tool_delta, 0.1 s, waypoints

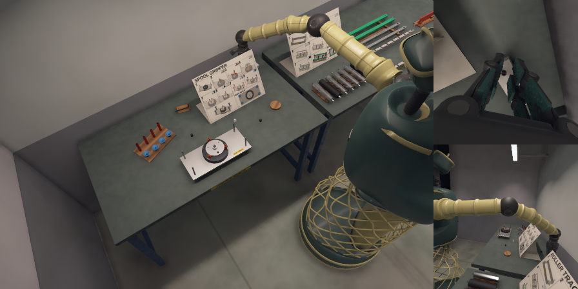R 38 1384 1555, 0 100 1, 19 -1 98, 18. Base. Camera 2289, -9 83 55, 99 11 0

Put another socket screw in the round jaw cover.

R500501514500500500500
